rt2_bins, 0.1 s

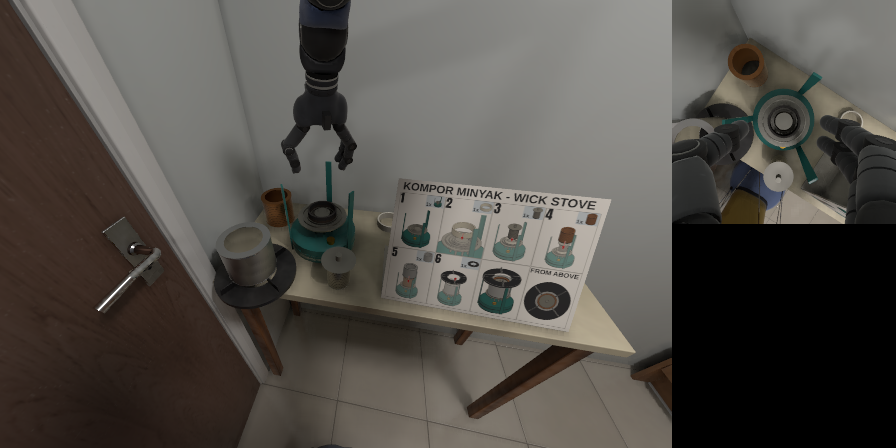R 675 125 273, 24 12 -96, 44 -90 0, 92, tips 0 -58 176, 15 57 178, -15 57 178. Base. Head 8 40. Camera 139 9 535, 76 10 -65, 13 -99 0

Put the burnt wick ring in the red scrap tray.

0 128 128 116 128 128 128 101 128 128 128 128 128 128 128 128 128 128 128 128 128 128
